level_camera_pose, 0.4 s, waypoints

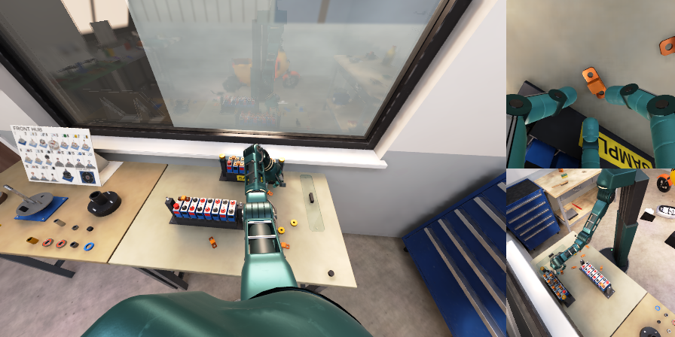R 81 666 525, 4 100 8, -100 4 -3, 35, tips 0 -26 152, 23 13 152, -22 13 153. Base. Head 34 46. Camera 1571, 0 72 70, 100 0 0
R520667381504600508400504497035t500500500i500500500m500500500 B500500500 E500500

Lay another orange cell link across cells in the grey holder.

R520676381504600508400504496035m501500500
